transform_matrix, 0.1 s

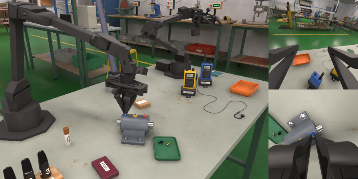R 356 -205 894, 0 1 -100, -96 -27 0, 6. L 258 477 1121, 94 -23 -25, -22 -97 8, 66. Camera 878 -609 1250, -70 59 -39, 65 76 0
right matrix: 0.267 -0.964 0.004 0.356 -0.964 -0.267 0.005 -0.205 -0.004 -0.005 -1.000 0.894; gripper: 0.006
left matrix: 0.265 -0.215 0.940 0.258 0.025 -0.973 -0.230 0.477 0.964 0.084 -0.252 1.121; gripper: 0.066

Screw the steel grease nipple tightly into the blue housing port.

right matrix: -0.146 -0.989 0.004 0.357 -0.989 0.146 0.005 -0.205 -0.005 -0.003 -1.000 0.893; gripper: 0.000
left matrix: 0.264 -0.214 0.941 0.258 0.025 -0.973 -0.229 0.477 0.964 0.084 -0.251 1.121
